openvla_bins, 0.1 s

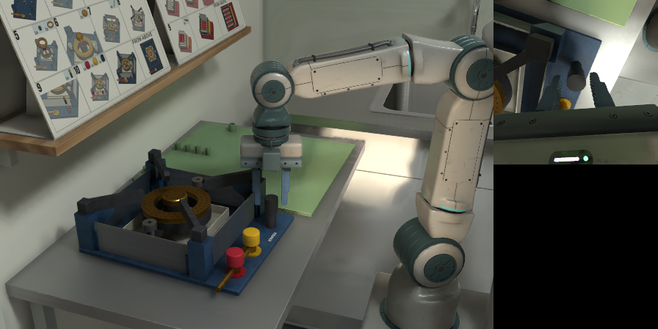R 46 63 1122, 1 90 43, 100 0 -2, 40. Base. Camera 623, -1 -90 -43

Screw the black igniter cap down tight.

128 128 128 128 128 128 92 128 128 128
